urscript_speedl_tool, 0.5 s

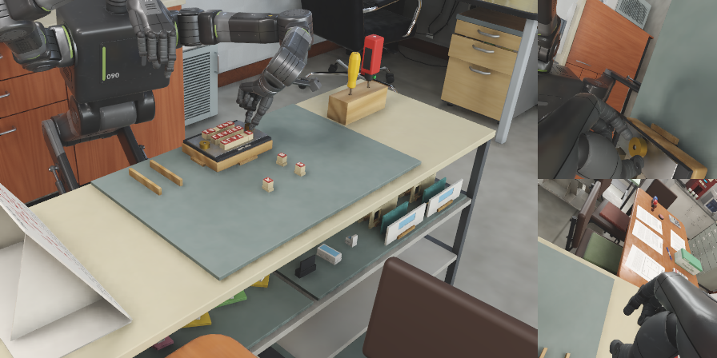R -195 471 1191, 0 100 0, 54 0 -84, 21, tips 15 22 124, 15 72 126, 6 43 74, -10 40 66, -22 39 60. L -17 723 1469, -33 94 -9, 28 0 -96, 12, tips 16 -28 124, 15 -66 125, 6 -45 62, -10 -42 56, -22 -42 51. Base. Camera 793, 2 52 85, 100 -4 0

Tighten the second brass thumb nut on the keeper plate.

speedl(in_tool([0.001, -0.001, -0.001, 0.00, 0.00, 0.00]), a=5) # right
rq_move(197) # right
set_thumb([0.000, 0.000, 0.000]) # right
set_index([0.000, 0.000, 0.000]) # right
set_middle([0.000, 0.000, 0.000]) # right
set_ring([0.000, 0.000, 0.000]) # right
set_little([0.000, 0.000, 0.000]) # right
speedl(in_tool([-0.010, -0.004, -0.019, -0.58, 0.01, -1.60]), a=5) # left
rq_move(208) # left
set_thumb([-0.002, 0.007, 0.000]) # left
set_index([0.000, -0.004, 0.000]) # left
set_middle([0.000, 0.000, 0.014]) # left
set_ring([0.000, 0.001, 0.017]) # left
set_little([-0.001, 0.003, 0.010]) # left
set_base([0.000, 0.000, 0.000])
